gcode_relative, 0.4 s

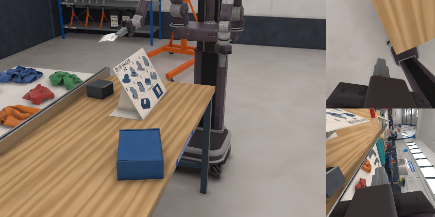R 644 -354 355, 97 -12 -19, 19 -2 98, 0. L 412 202 169, 0 0 -100, -57 -82 0, 0. Base. Camera 2485 629 821, -85 -33 -41, -36 93 -1

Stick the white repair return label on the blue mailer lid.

T1 G91 G1 X-5.5 Y0.5 Z19.0 A-0.1 B0.8 C0.0 S0.0
T2 G91 G1 X0.0 Y0.0 Z0.0 A0.0 B0.0 C0.0 S0.9
